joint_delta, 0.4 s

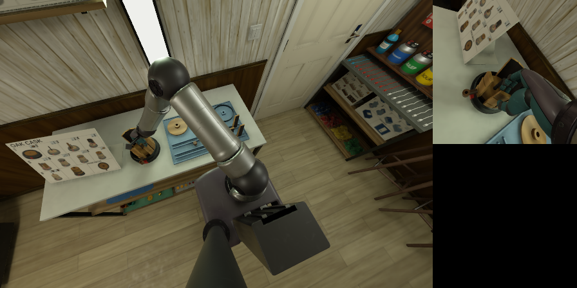R joints -28 56 16 93 35 -6 -42, 486 404 170, -7 8 -99, 76 65 0, 24, tips 15 28 124, 24 66 125, 7 66 125, -10 41 65, -21 39 60. Torso joints 874. Base. Camera 0 135 918, 41 -15 -90, -35 -94 0

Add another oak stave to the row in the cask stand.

R527503528506475499488489t500505500i500495500m500495500r500499500l500500500
